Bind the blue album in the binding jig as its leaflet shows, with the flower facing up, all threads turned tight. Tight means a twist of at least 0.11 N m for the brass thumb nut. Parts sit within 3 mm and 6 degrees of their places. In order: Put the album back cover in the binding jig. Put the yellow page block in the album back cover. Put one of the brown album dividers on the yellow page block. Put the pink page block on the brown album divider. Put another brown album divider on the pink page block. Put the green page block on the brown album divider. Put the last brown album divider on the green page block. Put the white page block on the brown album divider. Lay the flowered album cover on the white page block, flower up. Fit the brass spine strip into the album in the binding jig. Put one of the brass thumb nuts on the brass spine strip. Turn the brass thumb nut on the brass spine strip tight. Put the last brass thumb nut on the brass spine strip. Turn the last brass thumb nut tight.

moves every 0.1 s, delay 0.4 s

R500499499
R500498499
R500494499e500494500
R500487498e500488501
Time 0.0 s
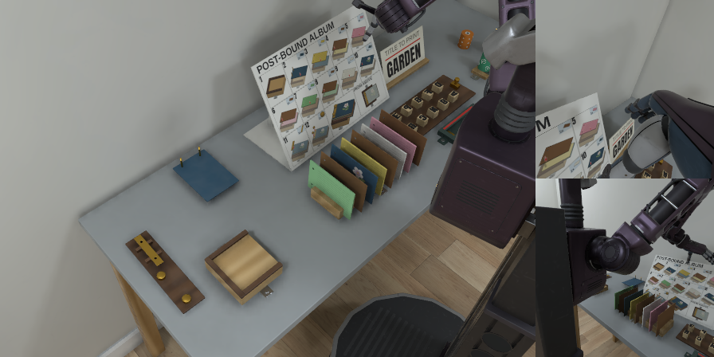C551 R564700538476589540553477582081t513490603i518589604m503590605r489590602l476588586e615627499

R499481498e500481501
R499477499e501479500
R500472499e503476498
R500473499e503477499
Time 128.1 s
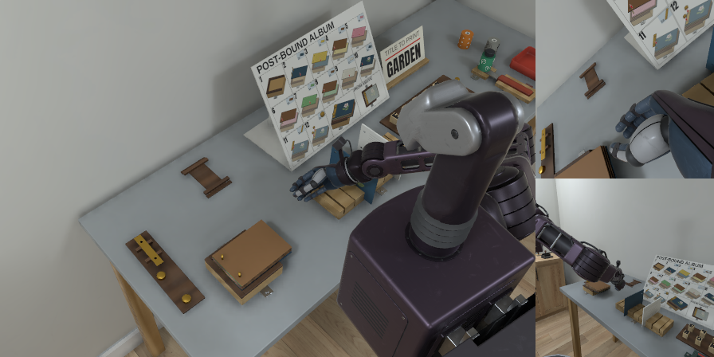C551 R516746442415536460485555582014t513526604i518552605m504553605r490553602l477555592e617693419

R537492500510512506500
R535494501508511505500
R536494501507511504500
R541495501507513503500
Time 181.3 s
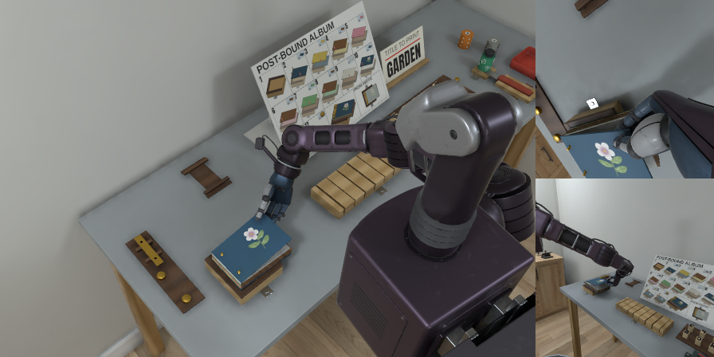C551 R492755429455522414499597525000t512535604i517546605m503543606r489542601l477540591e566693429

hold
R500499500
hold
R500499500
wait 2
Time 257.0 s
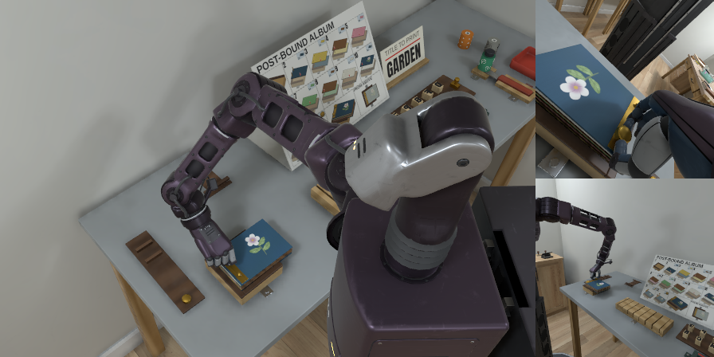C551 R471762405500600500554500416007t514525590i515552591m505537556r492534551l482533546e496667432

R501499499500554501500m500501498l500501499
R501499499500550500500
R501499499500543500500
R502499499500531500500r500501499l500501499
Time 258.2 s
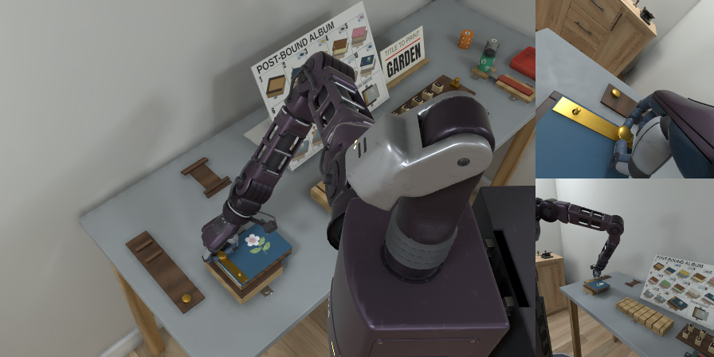C551 R471762407500600499411500455007t514525590i515552592m505538553r492536547l482535542e525665440

R501499497501547501500
R501499497500536501500t501503499i500496499
R501499498500518500500t500501500i500499500
R500500498500500500500t500498500i500502500
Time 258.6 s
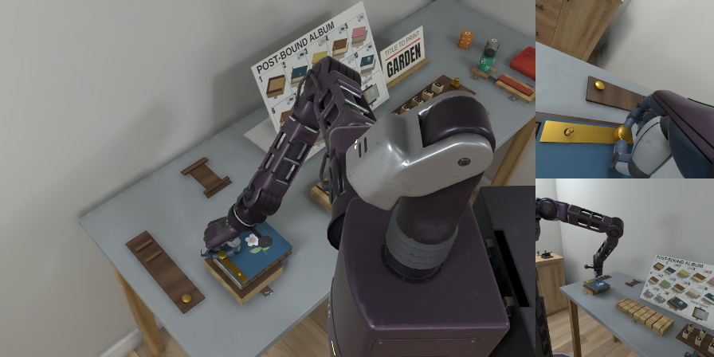C551 R472762407501600499400501502007t514525590i515552591m505538553r492536547l482535542e528669440

R500500498501485500500t500496501i500504499
R499499499501471500500t500494500i500507499m500500501r500499501l500499501
R499499499500457500500i499506500m500499505r500498503l501498502
R499499499500455500500t500498499m500500505r500499505l501498504
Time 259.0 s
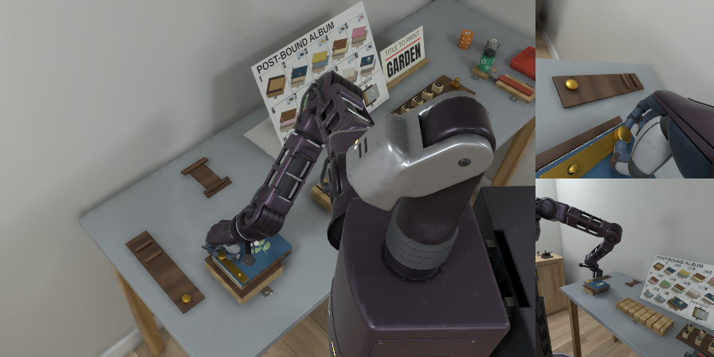C551 R472762406500600499405500531009t514524591i515553592m505538553r492536547l482535542e529674438

R500499499500466500500i499501500m500500505r500499504l500499503
R499499499500478500500t500501500m500500505l500499505
R499500498500483499500r500500502
R500500499500485499500m500499503r500500502
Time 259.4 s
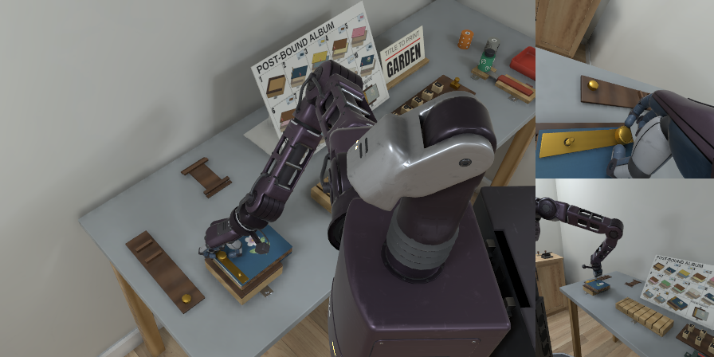C551 R472762406500600500402500480017t514519591i514560591m505537557r492534550l482534545e527667440

R500499499500485500500
R500500499499485500500r500500502
R499500499499485500500
R499499499500484500500
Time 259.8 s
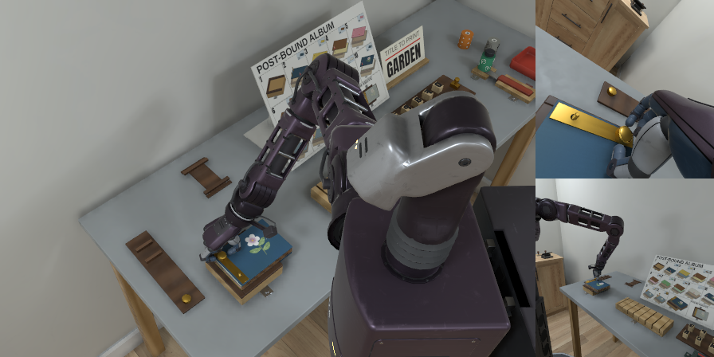C551 R472762406500600500412500453016t514519591i514560591m505537561r492534553l482533549e525665440

R499499499501482500500r500500501
R500499499500481500500
R501500499500481499500e491500498
R501501499500482499500
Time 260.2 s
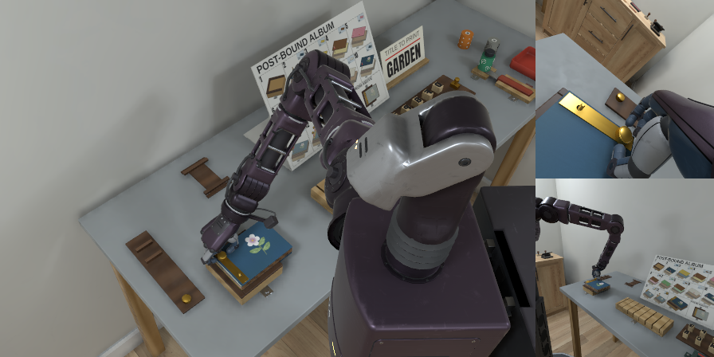C551 R471762406500600499424500435016t514520591i514560591m505536562r492534555l482533550e520663440

R500500499501479500500
R499499498500465500500
R500500497500452500500
R499500498501446500500
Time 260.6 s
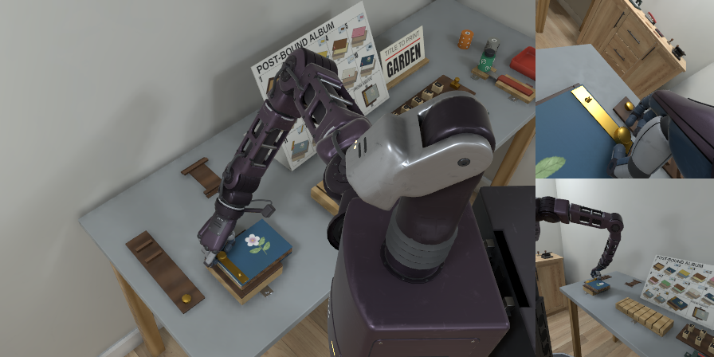C551 R472762406500600500444500417016t514520591i514560591m505536562r492534555l482533550e515662440

R499500498501445500500
R500499498500445499500
R501499498500445499500e465505481
R501499498501444500500
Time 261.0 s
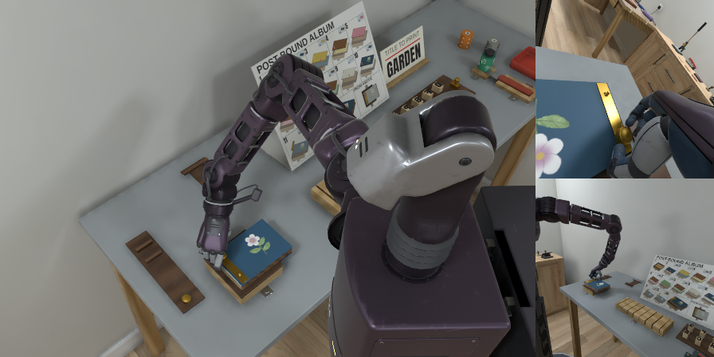C551 R471762406499600500502500400016t514520591i514560591m505536562r492534555l482533550e506664436

R500500497501445500500
R501500497500449499500
R501500498500457499500t501505500i501495500
R501500498500472500500
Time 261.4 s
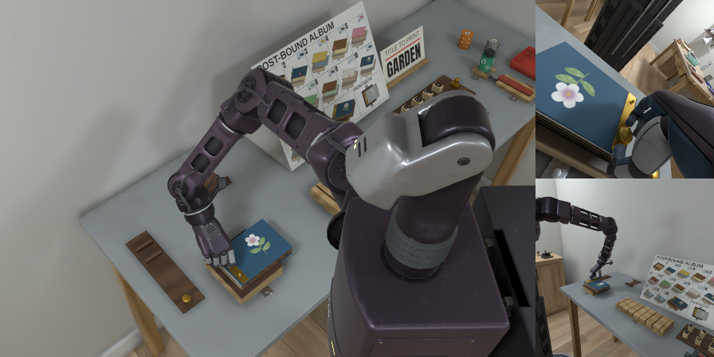C551 R471761406499600500573500431016t514520591i514560591m505536562r492534555l482533550e493666430

R501499498500486500500
R502499498500495500500i500495500
R501500498t500501500i499501500
Rt500497500i500499500
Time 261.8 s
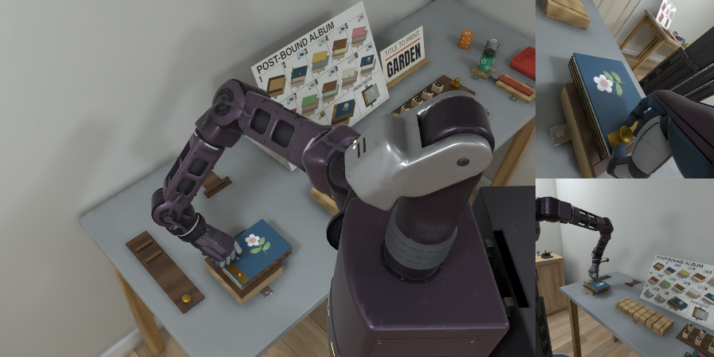C551 R471762406500600500599500485011t514523591i515556591m505536562r492534555l482533550e485667424

Rt500500499i501498499m500500499r500500499
R501500499500503500500t500504498i501493498m500500497r500500497l501500498
R500499499500513500500t500506497i501492497
R500499499500525500500t500505498i501494498m500500497
R500500500500540500500t500503499i500497499m500500497r500500498l501500498e514500511
